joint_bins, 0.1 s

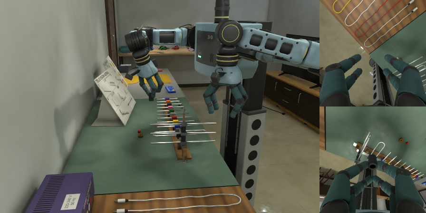R joints 92 -1 -88 72 -71 103 -29, 390 59 287, -34 -9 -94, 24 -97 0, 14, tips 18 -15 130, 19 15 131, -19 5 128, -19 -7 128. L joints 109 107 -93 132 -84 106 -30, 295 410 313, -2 1 -100, 56 -83 -2, 50, tips 19 33 131, 19 -33 131, -19 -33 131, -19 33 131. Torso joints 744. Base. Camera 734 1026 579, -34 -88 -33, -93 36 -1

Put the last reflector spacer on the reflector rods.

128 127 128 127 128 128 128 0 128 128 128 128 128 128 128 128 128 128 128 128 128 128 128 128 128 128 128 114 128 128 128 128 128 128 128 128 128 128 128 128 128 128 128 128
